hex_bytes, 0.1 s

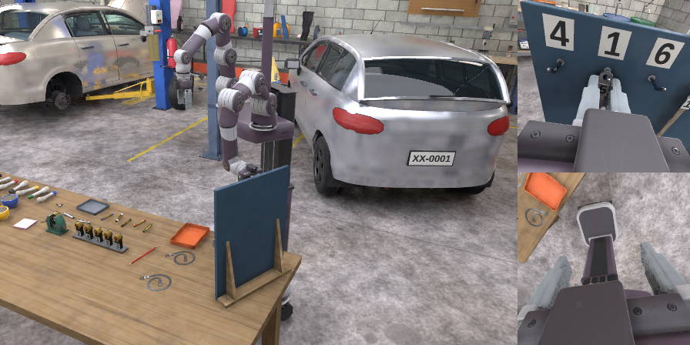R -344 547 1965, 0 100 0, -49 0 87, 94. L 55 725 1452, 66 10 -74, -74 0 -67, 15. Base. Camera 1135, 1 42 91, 100 -3 0

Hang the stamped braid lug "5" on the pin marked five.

8008008008008008000008068037EF8007B8803FFF800800800
